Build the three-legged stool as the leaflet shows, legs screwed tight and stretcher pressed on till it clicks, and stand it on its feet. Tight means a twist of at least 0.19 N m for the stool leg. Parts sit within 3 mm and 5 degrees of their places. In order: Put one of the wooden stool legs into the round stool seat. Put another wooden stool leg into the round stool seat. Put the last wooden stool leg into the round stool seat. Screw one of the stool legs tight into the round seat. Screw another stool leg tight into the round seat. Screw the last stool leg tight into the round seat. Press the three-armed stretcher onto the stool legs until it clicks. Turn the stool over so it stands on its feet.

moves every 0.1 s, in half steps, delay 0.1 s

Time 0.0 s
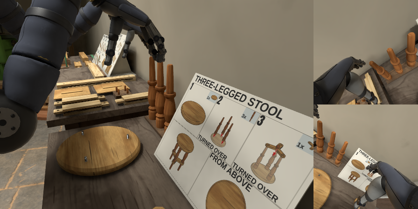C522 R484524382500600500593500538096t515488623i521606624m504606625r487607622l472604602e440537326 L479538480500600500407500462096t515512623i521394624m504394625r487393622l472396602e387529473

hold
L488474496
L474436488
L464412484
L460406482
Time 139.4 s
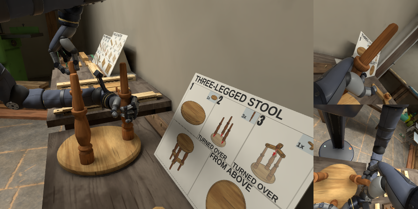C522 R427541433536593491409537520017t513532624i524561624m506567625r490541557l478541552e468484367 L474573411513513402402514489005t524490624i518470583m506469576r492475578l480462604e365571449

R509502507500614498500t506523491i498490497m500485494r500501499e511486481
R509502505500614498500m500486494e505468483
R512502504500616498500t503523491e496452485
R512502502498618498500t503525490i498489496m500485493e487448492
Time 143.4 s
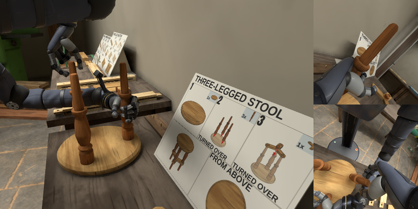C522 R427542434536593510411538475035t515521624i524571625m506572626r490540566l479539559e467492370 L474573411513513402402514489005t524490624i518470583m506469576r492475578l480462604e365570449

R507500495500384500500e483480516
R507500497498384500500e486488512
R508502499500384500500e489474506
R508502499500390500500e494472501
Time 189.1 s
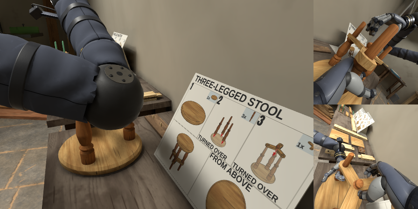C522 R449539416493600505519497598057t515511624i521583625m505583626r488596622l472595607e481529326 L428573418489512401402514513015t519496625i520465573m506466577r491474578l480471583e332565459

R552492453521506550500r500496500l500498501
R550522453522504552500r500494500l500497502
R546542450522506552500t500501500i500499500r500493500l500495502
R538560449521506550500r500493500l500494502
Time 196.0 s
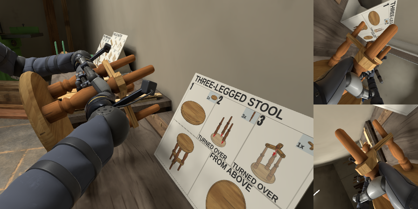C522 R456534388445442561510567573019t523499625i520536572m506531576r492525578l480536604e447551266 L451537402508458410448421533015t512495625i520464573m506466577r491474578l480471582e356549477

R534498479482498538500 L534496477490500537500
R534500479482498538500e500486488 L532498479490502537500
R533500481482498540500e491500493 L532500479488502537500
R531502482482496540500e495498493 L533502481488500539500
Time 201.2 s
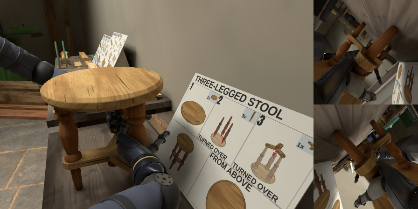C522 R489574380531488594406513533066t515491624i521572622m504574622r488574619l473572610e448552269 L481574394574488434564487575062t515504624i522429622m504426621r488425619l474421611e388552461

Rt502502501 Lt500497501i499490503m500491503r500492502l499493499
R497500495 L495500503
R491500476 L481500515t500497500
R483500453t500502500 L465498529
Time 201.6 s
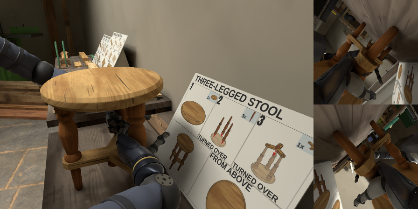C522 R489574379531488594406513533065t517493625i521572622m504574622r488574619l473572610e448552269 L481574394574487434564487575068t515502625i521419625m504418624r488417621l473414610e388552461

R474496429i500503501m500502501r500503501l500504500 L451494541t500498500i500497500m500498501r500498500l500498500
R471492415t498502499i500508502m500507502r500508502l500513500e461464437 L442492548t500496500i500496500m500497501r500497500
R471490409t498503500i500511503m500509503r500509502l500513500e450466440 L437492555t500495500
R474490407t498505500i500510502m500508502r500508501e441476449 L435490557t500493500i500498500m500498500l500499500
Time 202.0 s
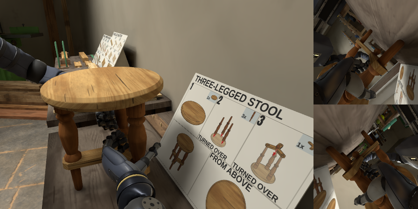C522 R483573363532488594407513533067t516496624i521577624m504578623r487579621l473580610e442545258 L470573404574488434564487575068t515499625i521416625m504415625r488415621l473412610e378551468

R482490404t499505500m500505502r500505500l500504499e440480456 L435482557i500499500r500499500
R491490401t500506500i500504500m500503501r500503500l499503499e441486465 L435476553i500499500
R497490400t500506499e452482470 L438464549
R499492399t500506500m500501500e462474472 L441456544
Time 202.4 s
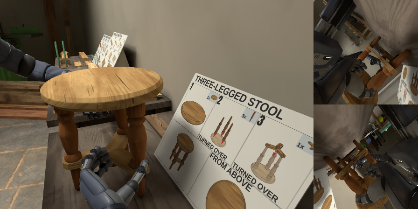C522 R479570342531488594407514533068t515502625i521585625m504585625r487586621l473587609e429540248 L456569416575488435564487576064t515493625i521414625m504414625r488414621l473412609e363547477

R501492399r500501500e461484480 L441452544
R503494415e465496489 L441452544
R501498456e480502497 L440450546
R502500488 L450458539
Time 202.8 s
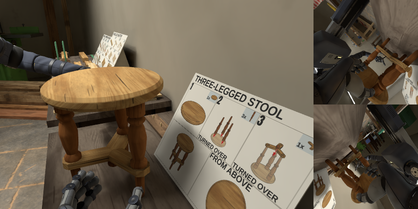C522 R479569323531488594407514533064t515507625i521586625m504586625r487587621l472588609e421536243 L443558426575488435564486576064t515493625i521414625m504414625r488414621l473412610e349539484

L472478522
hold
L502500498
hold
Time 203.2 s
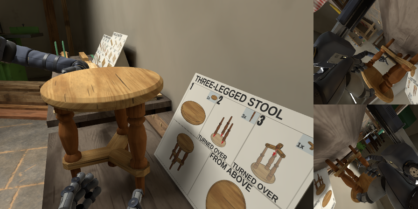C522 R479569323531488594407513533064t515507625i521586625m504586625r487587621l472588609e421537244 L437554430574488434564487575064t515493625i521414625m504414625r488414621l473412610e342534487

hold
hold
hold
hold
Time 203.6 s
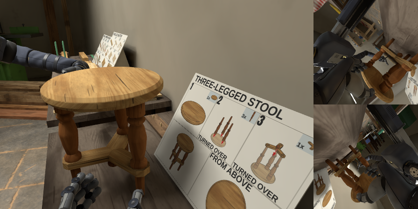C522 R479569323531488594407513533064t515507625i521586625m504586625r487587621l472588609e421537244 L438554430574487434564487575064t515493625i521414625m504414625r488414621l473412610e342534486

hold
hold
hold
hold
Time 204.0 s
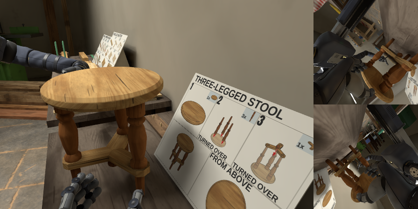C522 R479569323531488594407513533064t515507625i521586625m504586625r487587621l472588609e421537244 L438554430574488434564487575064t515493625i521414625m504414625r488414621l473412610e342534486

done
